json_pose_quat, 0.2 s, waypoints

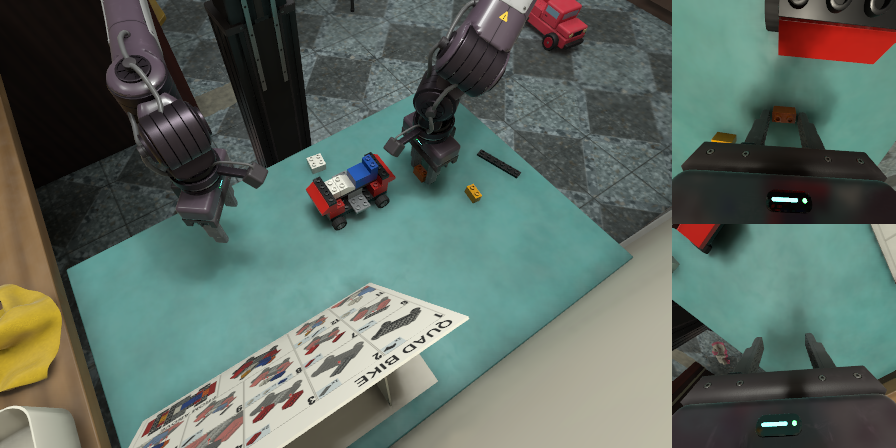R 283 -263 97, 0 0 -100, 79 -62 0, 60. L 353 129 20, 1 8 -100, -100 5 0, 40. Base. Camera 651 -261 644, -41 24 -88, 54 84 -2
{"right": {"position": [0.283, -0.263, 0.097], "rotation": [0.001, -0.899, -0.438, 0.000], "gripper": 0.060}, "left": {"position": [0.353, 0.129, 0.020], "rotation": [0.030, -0.688, 0.725, 0.027], "gripper": 0.040}, "base": [0.000, 0.000, 0.000]}

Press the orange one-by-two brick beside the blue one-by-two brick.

{"right": {"rotation": [0.001, -0.898, -0.439, -0.001]}, "left": {"position": [0.353, 0.129, 0.039], "rotation": [0.020, -0.688, 0.725, 0.018], "gripper": 0.046}}
